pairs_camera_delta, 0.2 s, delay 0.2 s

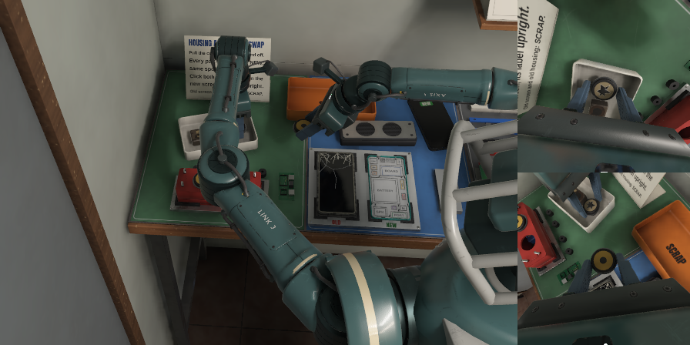R 103 -99 1275, -53 34 77, 40 -70 59, 45. L -50 -108 1349, 1 63 78, 22 76 -61, 48. Base. Camera 1010, 0 -63 -77

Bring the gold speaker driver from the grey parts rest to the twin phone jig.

R: position x=-36 y=+21 z=+21 rotation rx=+0.5 ry=-2.0 rz=-1.6 grip=-10 | L: position x=+0 y=+0 z=+0
